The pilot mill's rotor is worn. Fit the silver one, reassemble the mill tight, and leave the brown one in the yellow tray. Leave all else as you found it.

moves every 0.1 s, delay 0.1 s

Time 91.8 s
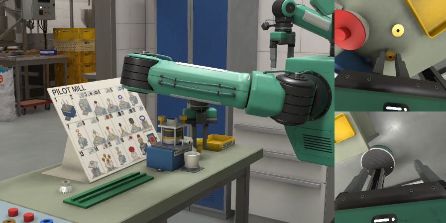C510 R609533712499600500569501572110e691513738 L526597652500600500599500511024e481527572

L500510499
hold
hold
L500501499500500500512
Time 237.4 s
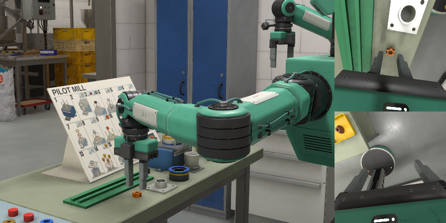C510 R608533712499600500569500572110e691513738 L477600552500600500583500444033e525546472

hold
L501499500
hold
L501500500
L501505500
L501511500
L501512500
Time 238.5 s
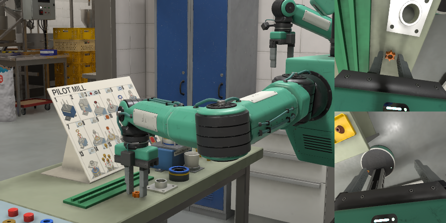C510 R608533712499600500569500572110e691513738 L477605552500600500583500444033e525545472

L501499500500500500467
hold
hold
hold
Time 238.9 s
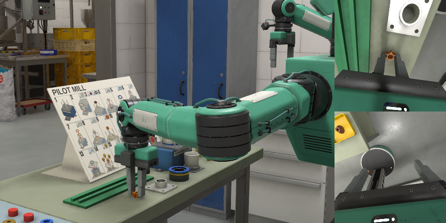C510 R608533712499600500569500572110e691513738 L477605552500600500583500444021e525545472

L502492501
L502479501
L503467507
L506460516
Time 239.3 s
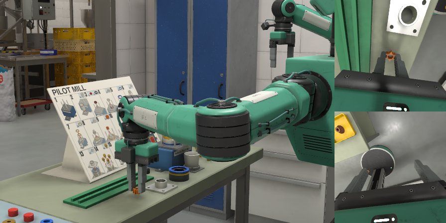C510 R608533712500600500569500572110e691513738 L478601552500600500583500444021e525545472

L510461526
L513468536
L515474542
L516477544
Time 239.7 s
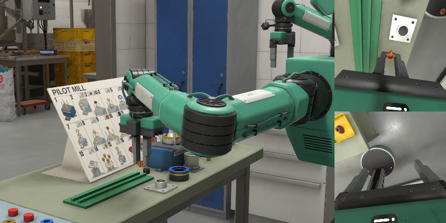C510 R608533712499600500569500572110e691513738 L481585563500600500583500444021e516544478

L517478545
L517478545
L516479545e469484541
L516479544
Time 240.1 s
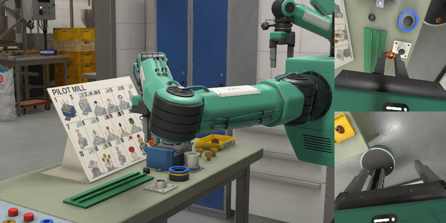C510 R608533712500600500569500572110e691513738 L488576583500600500583500444021e501540493

L516477544500499500500
L516478544
L516478545
L516478545
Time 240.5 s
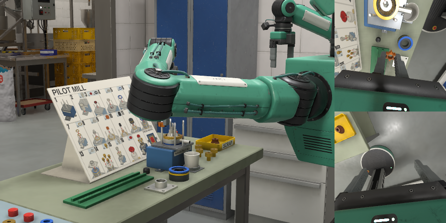C510 R608533712500600500569500572110e691513738 L495566603500600499583500444021e489532512

L515484542
L514495537e490488539
L510506526e494494527
L505513512e497501512
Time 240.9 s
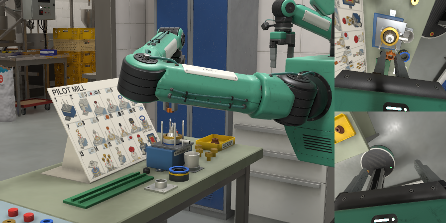C510 R609533712499600500569501572110e691513738 L501560622500600499583500444021e483525532

L502512502
L501505499
L501501499
hold
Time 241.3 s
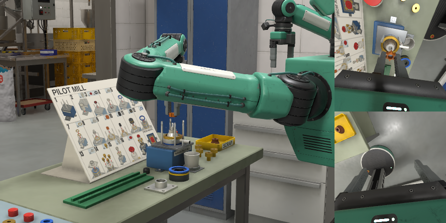C510 R609533712499600500569501572110e691513738 L502564625500600500583500444021e482526535

hold
hold
hold
L500499498
hold
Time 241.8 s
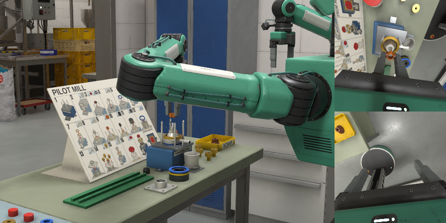C510 R609533712499600500569501572110e691513738 L502565625500600500583500444021e482526535

hold
hold
L501505499
L501510499
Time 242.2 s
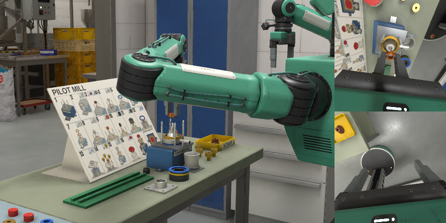C510 R609533712499600500569501572110e691513738 L502565625500600500583500444021e482526535

L500512499
L500511499
L501511499
L501511499
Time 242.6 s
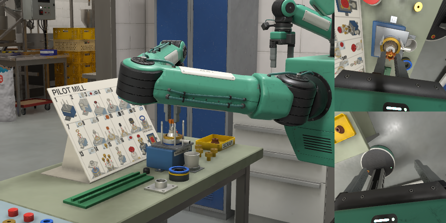C510 R609533712499600500569501572110e691513738 L502570625500600500583500444021e482528535

L501511499
L501511499
L501507499
hold
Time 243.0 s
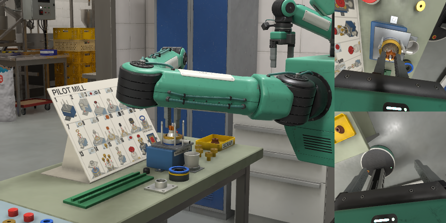C510 R609533712499600500569501572110e691513738 L502575625500600500583500444021e482530534

hold
L501501499500500500511
hold
hold
hold
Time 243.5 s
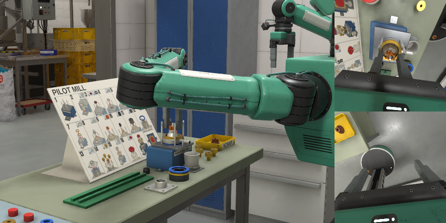C510 R609533712499600500569501572110e691513738 L502576625500600500583500444032e482531534

L501491499
L500477499
L497465496
L491459490e504484493
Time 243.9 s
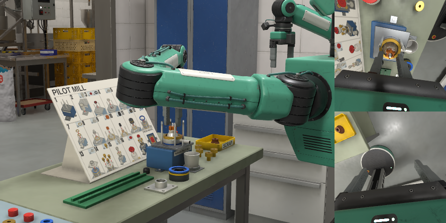C510 R608533712499600500569501572110e691513738 L502571625500600500583500444032e482529534

L482473481500501500500
L473498471
L468521466500501500500
L469532468500501500500
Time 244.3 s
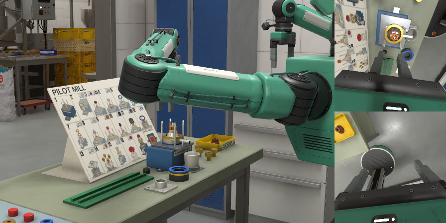C510 R609533713499600500569501572110e691513738 L494561617500600500582500443032e484527526

L476539474500502500500
L483545481
L490547488
L496547495e502510495
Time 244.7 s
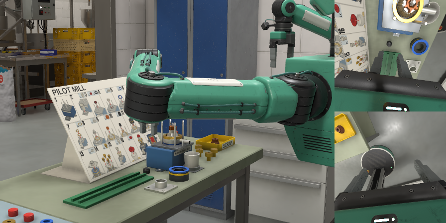C510 R608533712499600500569501572110e691513738 L483578606501600500581500442032e489536513

L500541498e501506497
L501530499
L501518500
hold
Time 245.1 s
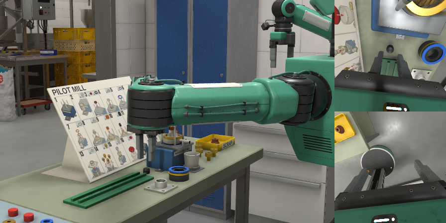C510 R608534712500600500569501572110e691513738 L482596604500600500581500442032e489540511

hold
L501498499
L501499499500501500500
hold
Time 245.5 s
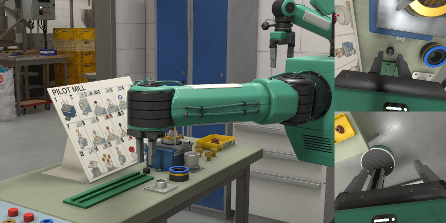C510 R608533712499600500569501572110e691513738 L482598604500600500581500442032e489540511

hold
L501507500
L501514500
L501515499
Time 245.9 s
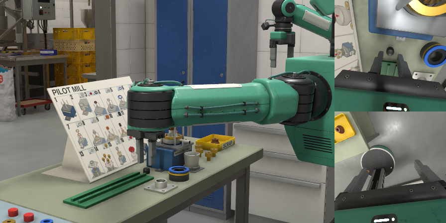C510 R609533712499600500569501572110e691513738 L482600604500600500581500441032e489541511

L501512499
L501506499
hold
hold
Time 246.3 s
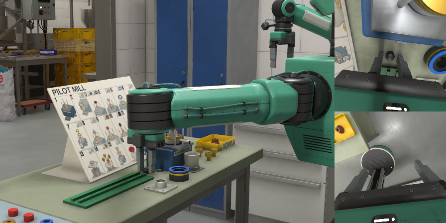C510 R608533712499600500569501572110e691513738 L482605604500600500581500441032e489542511

hold
hold
L501499500500500500468
hold
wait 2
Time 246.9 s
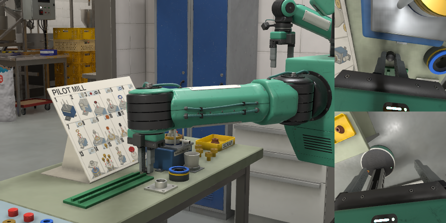C510 R608533712499600500569501572110e691513738 L482605604500600500581500441020e489542512

L500491499
L500477499
L501463500500497500500
L501453500500493501500
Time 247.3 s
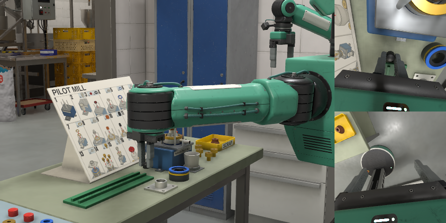C510 R608533712500600500569500572110e691513738 L481599604500600500581500441019e489541511

L502452501500480500500
L504458503500462500500e497487508
L506465505500451500500e496487511
L508470507500447500500e496488511
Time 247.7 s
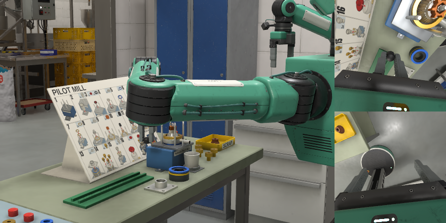C510 R608533712499600500569501572110e691512738 L483579605500600500598501479019e489537512

L510475509500446499500e495490514
L511478510500446500500e495490514
L512481511500446500500e495489516
L514484512500446499500e495490517
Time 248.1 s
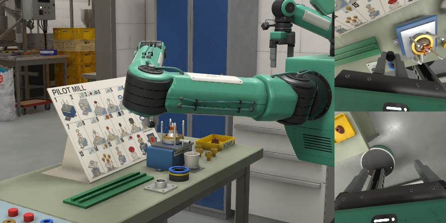C510 R608533712500600500569500572110e691513738 L487568610500600500576500565019e487531518

L515485514500446500500e495488517
L516487514500446500500e496487517
L516487515500446500500e496487518
L517487516500446500500e496487520
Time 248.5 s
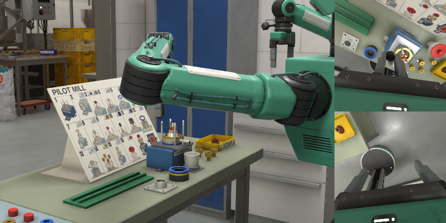C510 R609533712500600500569501572110e691513738 L493563616500600500515500599019e486527523

L519491518501446500500e496488521
L521498519501447500500e497488521
L517506515500455500500
L510513508500467499500
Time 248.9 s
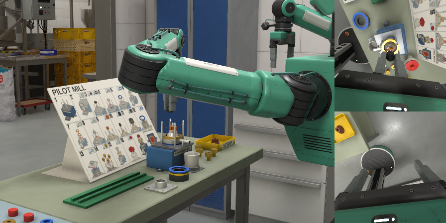C510 R609533712499600500569501572110e691513738 L501561624499600500441500580019e484521532

L504513503501480499500
L501506499501491500500
hold
L501499499
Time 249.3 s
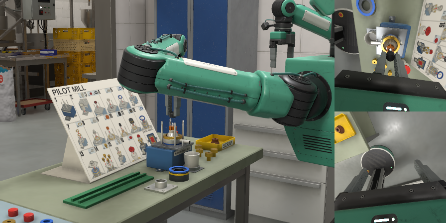C510 R608533712499600500569501572110e691513738 L502565625500600500422500563019e484521534

hold
hold
L500504499
L500508499
L501510499
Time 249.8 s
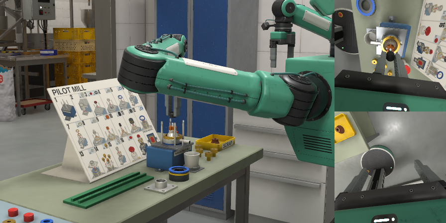C510 R609533712499600500569501572110e691513738 L502566625500600500422500563019e483521534

L501510499
L500509499
L500508499
L501507499
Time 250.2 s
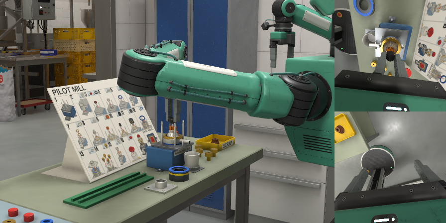C510 R609533712499600500569501572110e691513738 L502570625500600501422500563019e483523534

hold
hold
L501502498499524500500e499501501
L500502498499548500500
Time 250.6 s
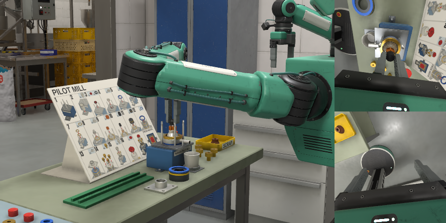C510 R609533712499600500569501572110e691513738 L502571625500600501425499566019e483524534

L500502498500557500500
L500502498500558500500e499504502
L500502499500558500500
L500502499500558501500
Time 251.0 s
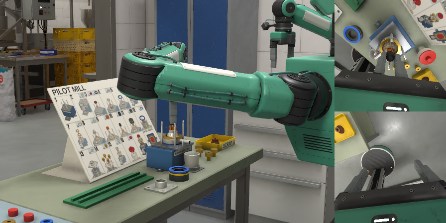C510 R609533712499600500569501572110e691513738 L502571625500600500500500600019e483525534

L500502499500558501500e499504503
L500502499500558500500
L500502499500558500500
L500502500500558500500
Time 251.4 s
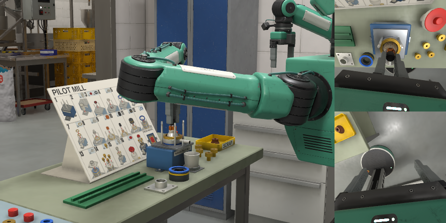C510 R609533712499600500569501572110e691513738 L502571625500600500576500565019e482527535

L500502500500558500500e499503502
L501502500500559500500
L501502500500559500500
L501502500500558500500
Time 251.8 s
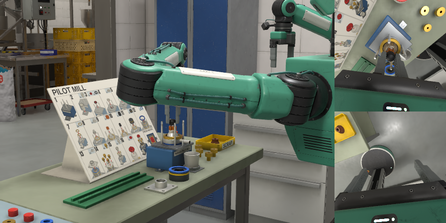C510 R609533712499600500569501572110e691513738 L502571625500600500599500484019e482529535

L501502500500558500500e499504501
L501502500500558500500
L502502500500558500500
L502502500500558499500e499504501
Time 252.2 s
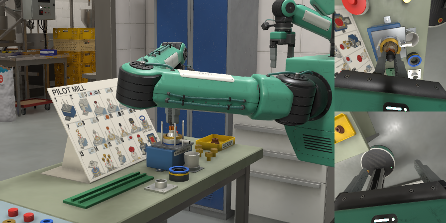C510 R609533712499600500569501572110e691513738 L502571625499600500552500414019e482531535

L502502500500559499500
L502501499500559500500
L502501499500558500500
L502501499500558500500e499504500
